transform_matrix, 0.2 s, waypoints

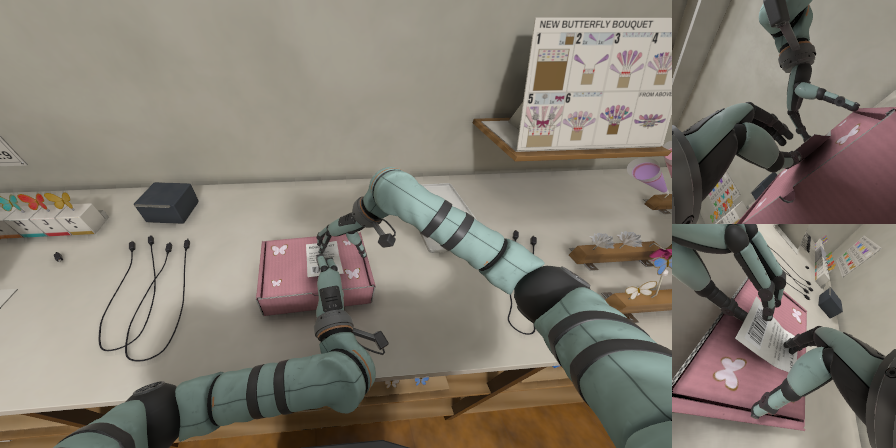R 520 -54 910, 0 -6 -100, 28 96 -5, 81, tips 13 -10 103, 18 89 104, 4 89 106. L 455 -14 929, 82 12 -56, -55 -10 -83, 19, tips 13 -23 104, 18 -54 106, 3 -55 105. Base. Camera 143 -8 1369, 71 -6 -70, -7 -100 1
right matrix: -0.959 0.285 -0.004 0.520 0.284 0.957 -0.055 -0.054 -0.012 -0.054 -0.998 0.910; gripper: 0.081; thumb: 0.013 -0.010 0.103; index: 0.018 0.089 0.104; middle: 0.004 0.089 0.106
left matrix: 0.157 -0.554 0.818 0.455 -0.987 -0.104 0.120 -0.014 0.019 -0.826 -0.563 0.929; gripper: 0.019; thumb: 0.013 -0.023 0.104; index: 0.018 -0.054 0.106; middle: 0.003 -0.055 0.105
base: 0.000 0.000 0.000

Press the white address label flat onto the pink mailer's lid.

right matrix: -0.958 0.285 -0.023 0.521 0.286 0.954 -0.087 -0.055 -0.003 -0.090 -0.996 0.901; gripper: 0.080; thumb: 0.013 -0.011 0.104; middle: 0.003 0.091 0.107
left matrix: 0.157 -0.555 0.817 0.453 -0.987 -0.104 0.119 -0.014 0.019 -0.825 -0.565 0.929; thumb: 0.014 -0.023 0.104
